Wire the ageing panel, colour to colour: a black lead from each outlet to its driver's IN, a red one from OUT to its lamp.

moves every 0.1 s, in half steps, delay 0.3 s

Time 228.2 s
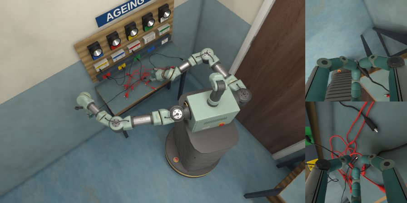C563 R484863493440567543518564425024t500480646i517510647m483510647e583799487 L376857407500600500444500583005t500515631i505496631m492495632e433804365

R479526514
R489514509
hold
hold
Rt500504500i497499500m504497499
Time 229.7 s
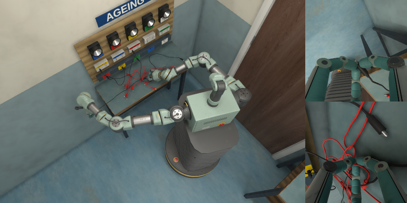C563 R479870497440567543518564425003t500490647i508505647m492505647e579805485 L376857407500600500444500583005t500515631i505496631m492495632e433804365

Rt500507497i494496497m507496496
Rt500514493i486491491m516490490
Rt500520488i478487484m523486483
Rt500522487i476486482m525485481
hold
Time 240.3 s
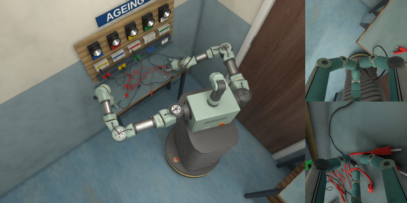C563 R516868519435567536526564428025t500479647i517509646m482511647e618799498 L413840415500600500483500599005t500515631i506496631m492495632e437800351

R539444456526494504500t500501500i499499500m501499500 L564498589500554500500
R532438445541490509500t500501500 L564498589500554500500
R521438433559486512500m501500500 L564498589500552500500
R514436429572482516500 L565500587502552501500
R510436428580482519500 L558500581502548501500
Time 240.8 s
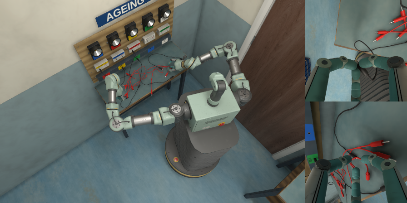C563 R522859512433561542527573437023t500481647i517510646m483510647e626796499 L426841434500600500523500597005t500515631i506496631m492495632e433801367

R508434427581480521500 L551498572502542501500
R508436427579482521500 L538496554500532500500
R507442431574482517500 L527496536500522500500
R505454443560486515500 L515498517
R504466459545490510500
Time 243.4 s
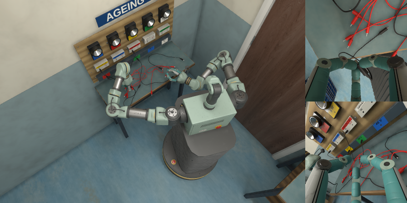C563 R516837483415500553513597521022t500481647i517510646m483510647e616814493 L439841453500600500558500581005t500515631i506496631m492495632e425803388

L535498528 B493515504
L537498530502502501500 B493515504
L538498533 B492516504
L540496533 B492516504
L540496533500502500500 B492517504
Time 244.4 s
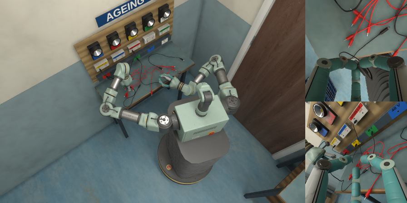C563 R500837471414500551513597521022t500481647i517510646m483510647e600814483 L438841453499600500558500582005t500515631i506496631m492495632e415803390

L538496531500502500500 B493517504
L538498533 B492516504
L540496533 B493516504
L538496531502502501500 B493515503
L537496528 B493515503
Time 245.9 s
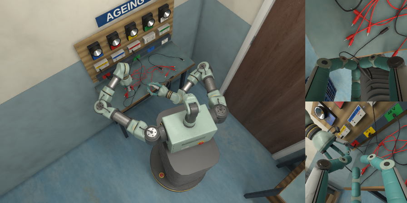C563 R479837453412500548512597521022t500481647i517510646m483510647e579814469 L438841453499600500558500582005t500515631i506496631m492495632e408803393

L517498512 B497505501
L515496507 B498505501
L511496506 B499504501
L507498504
B499501500
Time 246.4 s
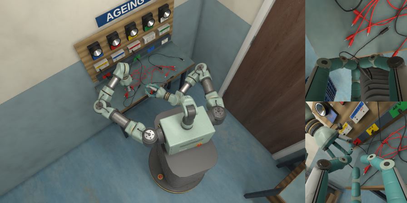C563 R475838450412500547512597522022t500481647i517510646m483510647e575814467 L438841453500600500558500582005t500515631i506496631m493495631e407802394

hold
hold
hold
hold
hold
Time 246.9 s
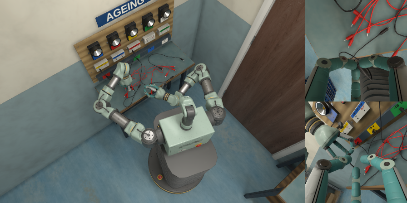C563 R474837449412500547512597522022t500481647i517510646m483510647e574814466 L439841453500600500558500582005t500515631i506496631m493495631e407802394

hold
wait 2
R493498496
R483500495
R461502490
R443506486
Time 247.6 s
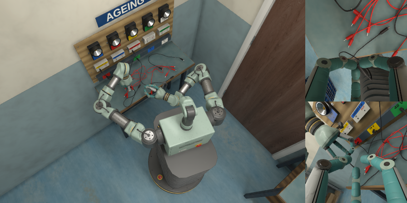C563 R474837449412500547512597522022t500481647i517510646m483510647e574814466 L439841453500600500558500582005t500515631i506496631m493495631e407802394

R428506482
R428506482e428508482
R442504486
R462502488498500499500
R481500494
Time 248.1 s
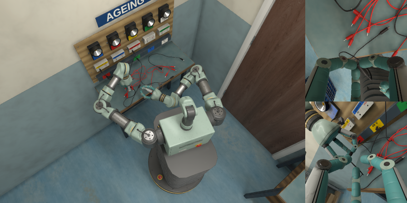C563 R463839447412500547512597522022t500481647i517510646m483510647e562817463 L439841453500600500558500582005t500515631i506496631m493495631e407802394

R495498496
hold
hold
hold
hold
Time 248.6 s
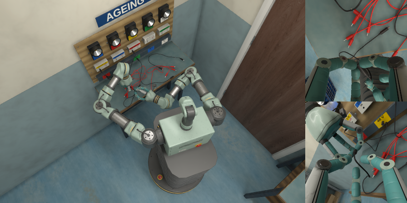C563 R456840445412501547512597521022t500481647i517510646m483510647e557817462 L439841453500600500558500582005t500515631i506496631m493495631e407802394

R492494504500500494500
R482490509500500487500
R467484517499498477500
R460484521498498472500 Lt499482485m509515487
R457486522498498479500
R462492520500500487500t500505500i497498500m504498500
R472498514500500494500i496498500m504497500
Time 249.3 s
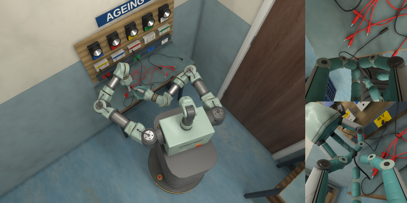C563 R452839448412511547522595520022t500481647i517510646m483510647e554808462 L439841453500600500558500582005t500515631i506496631m493495631e407802394

R482500511t500505500i496498500m505497500
R492500506t500505500i496498500m505497500
Rt500505500i496498500m505497500
Rt500501500i496498500m505497500
Rt500502499i499499500m502499499
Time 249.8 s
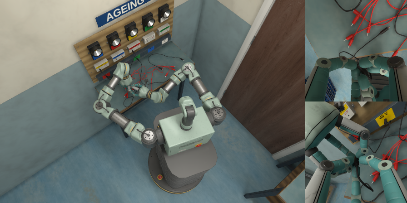C563 R445839451413516546528594520011t500487647i513507647m488507647e550802460 L439841453500600500558500582005t500515631i506496631m493495631e407802394

Rt500505497i495497497m506496496
Rt500509496i492495495m510494494
Rt500511495i489494493m512493492
Rt500510495i490494494
Rt500508496i492495495m510493494
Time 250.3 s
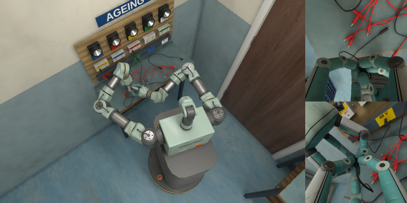C563 R445839451413516546528594520008t500488647i511506646m490506647e550802460 L439841453500600500558500582005t500515631i506496631m493495631e407802394

Rt500507497i494496497m508494496
hold
Ri493496496m508494495 Lt500486489i495508495m509509491
Lt500495496i499504498m502504497
Lt500501500i501500500m499500500
Lt500502500i502499500m498499500
Lt500503500i503499500m497499500
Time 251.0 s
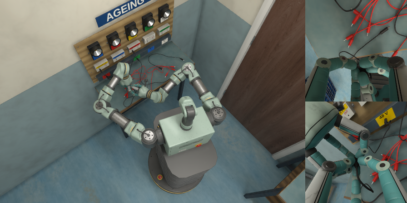C563 R445838451413516546528594520007t500489647i510506646m490506647e550802460 L439841453500600500558500582005t500516631i506496631m493495631e407802394

Lt500504500i504498500m496498500
Ri492495496m509494495 Lt500509501i511494501m488494501
Lt500507501m486494501
Rm509493495 Lt500502501m487495501
Rt500507496i492495495 Lt500498501m490497501
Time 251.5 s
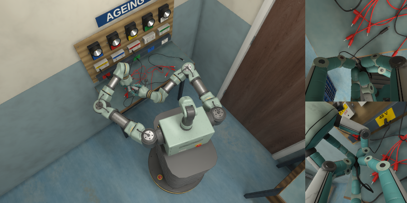C563 R445839451413516546528594520007t500489647i511506646m490506647e550802460 L439841453500600500558500582017t500522631i512493631m488492632e407802394

hold
Lm497500500
Lm499501500
Lm501502500
L503496499m502503500
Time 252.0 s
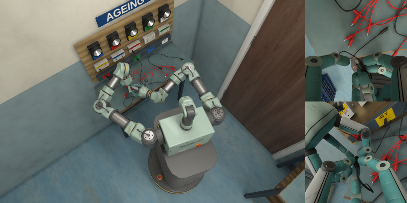C563 R445839451413516546528594520007t500489646i511506646m490506647e550802460 L439841453500600500558500582033t500523633i519489632m475485633e407802394

L497494501m503503500e502488501
L491490503m503503500e499482497
Rt500508496i491495495 L486478504m503503500
Rm510493494 L487462500m503502500
Ri491494495 L495452488500506500500m502500500
L500448475500516500500
Rt500509496 L487466462500540500500
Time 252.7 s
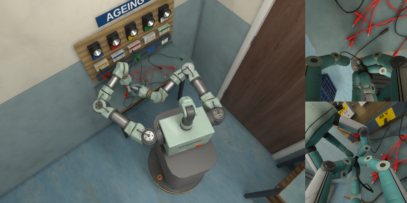C563 R445838451413516546528594520007t500489646i510506646m490506647e550802460 L437839454500600500558500582030t500523633i519489632m479489633e406798393

L465492458500564500500
L436522463500588500500
L417540472500604500500
L408554479499610502500e473514447
R502496501 L412562481499612502500e478522457
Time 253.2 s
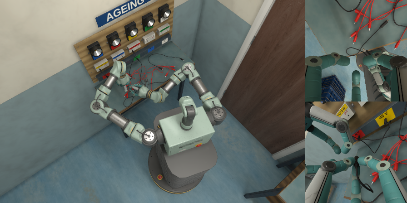C563 R445838451413516546528594520007t500489647i511506646m490506647e550802460 L433833448500600500576500564029t500523633i519489632m480489633e402793385

R499490510499504504500 L425568479499610502500
R492482525497512510500 L437566474500604500500
R480468550493524517500e482518492 L455554475500584500500
R466456573490534524500e469524486 L470538482500560500500
R456440599488544532500e453528477 L487520489500534500500
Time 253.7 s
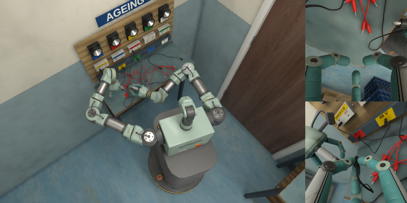C563 R445838452413516547528594520007t500489647i511506646m490506647e550803460 L414846443499600500599501490029t500523633i519489632m480489633e397797374

R449434616487550536500e440530471
R446438619487550536500i490494494m511492493e430522461 L501498498
R446448613489542530500
R449460595491530520500
R457472577496518513500
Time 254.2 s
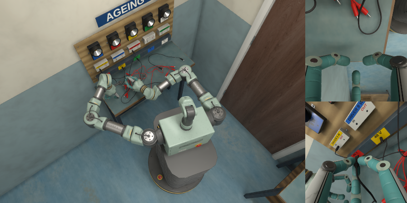C563 R437829469425506566514599508007t500489647i511506646m490506647e543807457 L409853440500600500590500456029t500523633i519489632m480489633e395798371

R469486553
R481492534
R491494516
hold
hold
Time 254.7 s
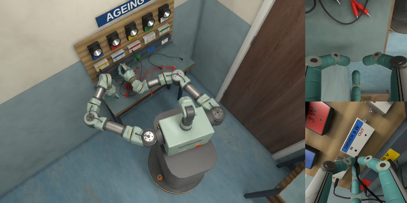C563 R427822490441500581500600500007t500489647i510506646m490506647e531808449 L408853440500600500590500456029t500523633i519489632m480489633e395799371

hold
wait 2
Rt500515492i484490490m518489488
Rt500521488i476486483m525485481
Rt500521487i476486482m525484480
Rm525484480
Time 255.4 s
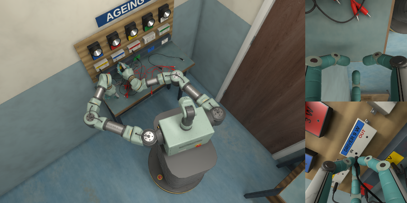C563 R425821492441500581500600500006t500489647i510506646m490506647e530808448 L409853440500600500590500456029t500523633i519489632m480489633e395799371

hold
Ri476485482
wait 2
R499496502503500503500
R496498507507500504500
R492498512
R491496514503502503500
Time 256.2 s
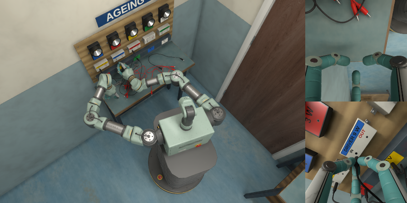C563 R425821492441499581500600501005t500490646i510506646m491505646e529808448 L409853440500600500590500456029t500523633i519489632m480489633e395799371

R491496514
R493498515
R493500517
R491498520
R490500524
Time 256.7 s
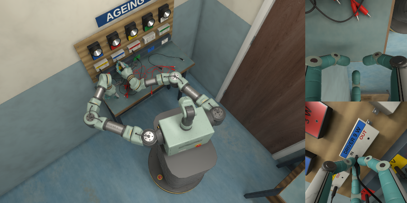C563 R423821495442496581498600503005t500490646i510506646m491505646e527809446 L408853440500600500590500456029t500523633i519489632m480489633e395799371

R487500527
R490500526500500500500
R493500521m525486481
R505498506
R510496495
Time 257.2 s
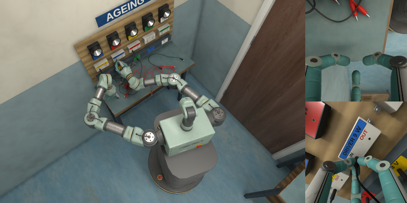C563 R421821498442496581497600504005t500490646i510505645m491505645e524809443 L409852440500600500590500456029t500523633i519489632m480489633e396799371

R511496493
hold
hold
hold
hold
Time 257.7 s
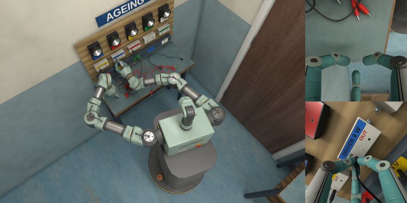C563 R421821497441496581498600503005t500489646i510505645m491505646e525809445 L408853441500600500590500456029t500523633i519489632m480489633e395799371

Rt500516491i481489487m520489487
Rt500506497i493496496m507496496
Rt500499500i501500500m499500500
Rt500498500i502501500m498501500
Rt500497500i502501500m498501500
Rt500497499i503501499m498501499
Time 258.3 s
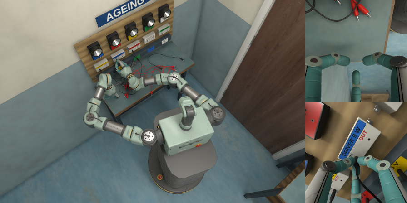C563 R422821497441496581498600503008t500488647i511506646m490506646e526809445 L408853440500600500590500456029t500523633i519489632m480489633e395798371

Rm498501499
R503496499i501500500
Rt500498501i500501501
Ri500501501m498501501
hold
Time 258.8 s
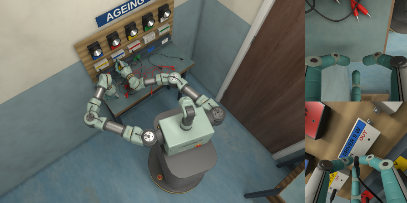C563 R422821497442496581498600503015t500484646i515507645m487507646e526809445 L409853440500600500590500456029t500523633i519489632m480489633e395799371

R507496492t500499500
R513496485t500498499i502501500m498502500
R524498470
R538498453t500499500e527502521
R554500435
R572502424501498498500
R589512423503494497500
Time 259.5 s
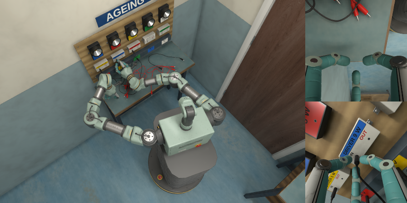C563 R424821494442496581498600503021t500481646i516509646m484509646e528809448 L408853440500600500590500456029t500523633i519489632m480489633e395798371

R608520431504492493500 L505498497
R624532447507488490500e603524551 L521496494
R635542458510484488500e620516552 L540494492
R643548465511482487500 L567496500
R646550468511480487500 L589500517
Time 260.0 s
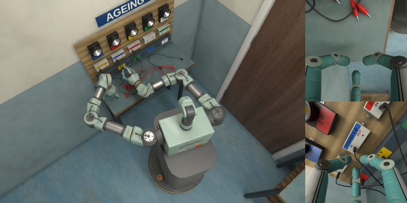C563 R438823480439496579499600504022t500481647i516509646m484510646e540813455 L409853440500600500590500456029t500523633i519489632m480489633e395798371

R646550468511480487500 L608508538
R644550470511480487500e636498522 L619514556
R633548470509482486500e625490514 L621518569
R617542474508484488500e611486508 L618520579502500501500
R590532480507488490500 L612524585
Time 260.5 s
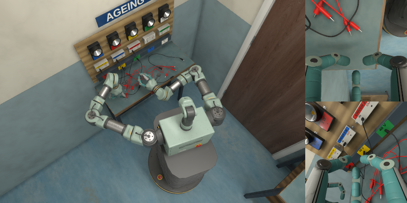C563 R470834472428497569509599513022t500481647i516509646m484510646e573816465 L425854443500600500590500456029t500523633i519489632m480489633e399800381

R561520486504492493500 L605524592
R532508491 L592524594
L574524590
L547520578
L523516562
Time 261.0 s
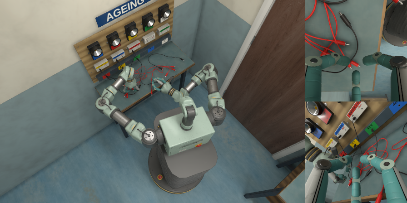C563 R491842467422500562515597519022t500481647i516509646m484510646e591815466 L449859462499600500590501456029t500523633i519489632m480489633e415803403

L507508538
L501502517
hold
hold
hold
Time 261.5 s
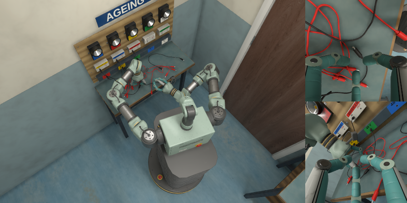C563 R491842467421500562515597519022t500481647i516509646m484510646e591815466 L457863476499600500590501456029t500523633i519489632m480489633e425804413

hold
hold
L499498497
hold
R499498497
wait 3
L503508497
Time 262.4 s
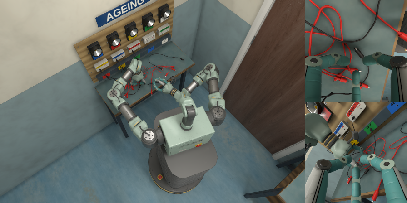C563 R491842467421500562515597519022t500481647i516509646m484510646e591815466 L456863476499600501590501456029t500523633i519489632m480489633e425804413

L505520497500502500500
L507538498498504499500e512534508
L507548498
L505548497500504500500
L503542497
L503530499
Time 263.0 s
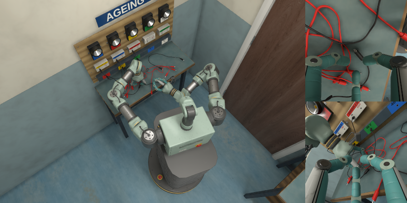C563 R491842467421500562515597519022t500481647i516509646m484510646e591815466 L457867476500600500589500455029t500523633i519489632m480489633e426808413

L501520498500500500500t500496500i497502501m504502500
L503512499t500495500i496502501m504503500
L501508498i496502500m504503500
Lt500496500i495503500m504503500
Lt500496500i498502500m505502500
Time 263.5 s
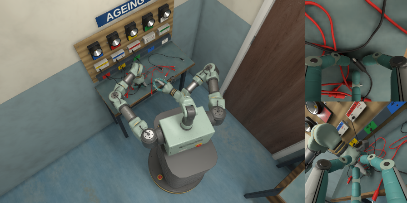C563 R491842467421500562515597519022t500481647i516509646m484510646e591815466 L457875476500600500589500454028t500522633i519489632m481489633e426813413

L502504494t500496500i500501500m505502500
Lt500498500m505502500
Lt500499499i497502499m502502498
Lt500497497i493504497m504504496
Lt500495496i490506495m507505494
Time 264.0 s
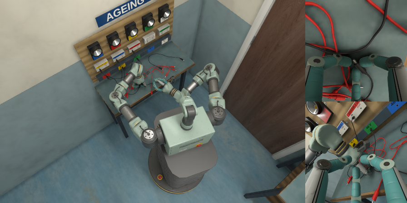C563 R491842467421500562515597519022t500481647i516509646m484510646e591815466 L458876477500600501589501454016t500515633i516490633m488492633e426813413

hold
Li494504497m505504496
hold
Lt500495498
R494498494500498500500 L501494496m503505497
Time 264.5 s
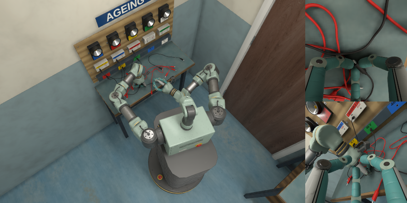C563 R491842467421500562515597519022t500481647i516509646m484510646e591815466 L458876477500600500589500454009t500514631i509493629m492493631e426813413

R483498486500494500500 L501486496
R462496469500490500500 L499470496500496500500
R442496452502486501500 L498452493500488500500
R420496435500480500500e417502497 L494434486500472500500
R406498426500476500500e407496496 L490422478500452500500
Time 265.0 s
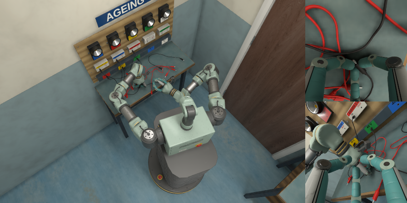C563 R490843466420500560515597519022t500481647i516509646m484510646e589815466 L458875476500600500589500454008t500514632i509493629m492492631e426812413

R402496425500476500500e404492493 L484414470500430500500
R411498430500478500500e413494489 L482412463500412500500
R431498445500484500500 L481416454500400500500
R454498460500488500500 L481422448500396500500
R476498478 L477434438500394500500e463490465
